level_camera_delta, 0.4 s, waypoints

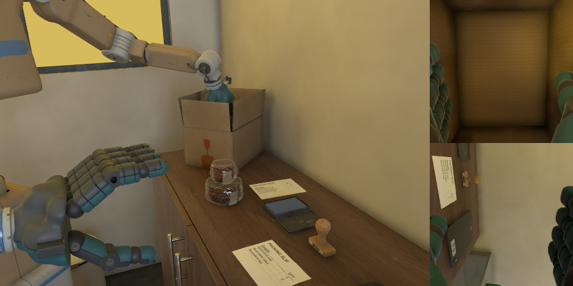R -129 265 488, 88 12 46, 11 -99 5, 146, tips 0 -88 180, 43 84 184, 14 84 184, -14 84 184, -43 84 184. L 21 344 1251, 18 93 31, 86 0 -51, 149, tips 0 87 182, 43 -88 184, 14 -88 184, -14 -88 184, -43 -88 184. Camera 472, -1 31 95, 100 4 0

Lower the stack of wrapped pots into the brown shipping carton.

R500500500500500500501t500500501i500500500m500500500r500500500l500500500 L499495499500501500507t500530484i500486495m500486495r500487495l500487495
